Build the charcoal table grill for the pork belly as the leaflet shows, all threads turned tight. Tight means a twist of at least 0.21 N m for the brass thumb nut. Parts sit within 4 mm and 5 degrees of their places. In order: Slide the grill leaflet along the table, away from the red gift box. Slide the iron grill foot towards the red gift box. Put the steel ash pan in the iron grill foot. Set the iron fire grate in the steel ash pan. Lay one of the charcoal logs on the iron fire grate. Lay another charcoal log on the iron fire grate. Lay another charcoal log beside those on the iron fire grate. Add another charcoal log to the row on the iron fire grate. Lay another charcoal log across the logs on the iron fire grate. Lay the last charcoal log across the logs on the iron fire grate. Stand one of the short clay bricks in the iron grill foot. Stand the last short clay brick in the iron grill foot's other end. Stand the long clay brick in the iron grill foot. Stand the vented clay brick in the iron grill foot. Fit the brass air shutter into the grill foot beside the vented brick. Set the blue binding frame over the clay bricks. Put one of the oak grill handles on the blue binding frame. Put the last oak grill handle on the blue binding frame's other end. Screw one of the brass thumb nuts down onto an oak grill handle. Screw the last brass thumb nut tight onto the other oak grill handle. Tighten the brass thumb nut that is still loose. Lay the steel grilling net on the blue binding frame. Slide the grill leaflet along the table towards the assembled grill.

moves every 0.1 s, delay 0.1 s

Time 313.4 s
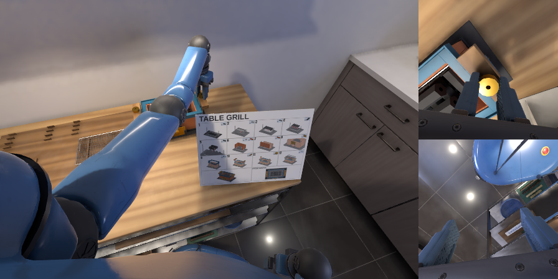C554 R556692253500600500403500523094e539637175 L487647416500600500582500442029e467594339

L500501500501540500500
L500502500500541500500
L500502500500541500500
L500501500500542500500
L500502500500542500500
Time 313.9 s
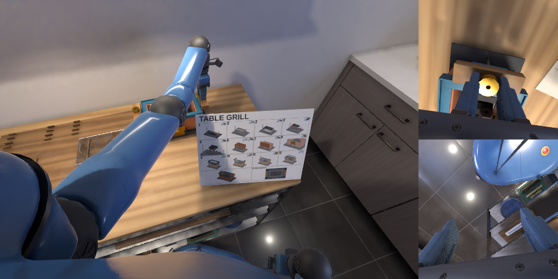C554 R556692253500600500403500523094e539637175 L487647417500600500518500402029e467594339

L500502500500541500500
L500502500500541500500
L500502500500542500500
L500502500500542500500
L500502500501542500500
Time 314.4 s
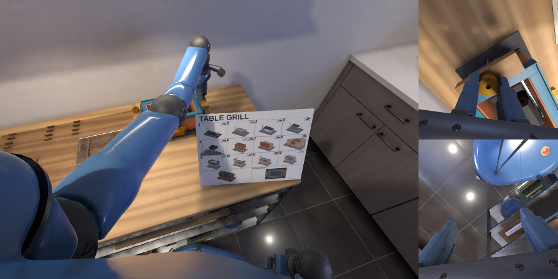C554 R556692253500600500403500523094e539637175 L487647417500600500443500418029e467594339

L501502500501542500500
L501502500500541500500
L500501500500541500500
L500501500500542500500
L500502500500542500500
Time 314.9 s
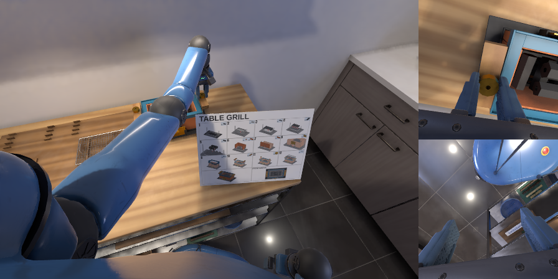C554 R556692253500600500403500523094e539637175 L487647416500600500401500483029e468594339

L500502500500541500500
L500502500500541500500
L500502500500542500500
L500502500500542500500
L500501500500541500500
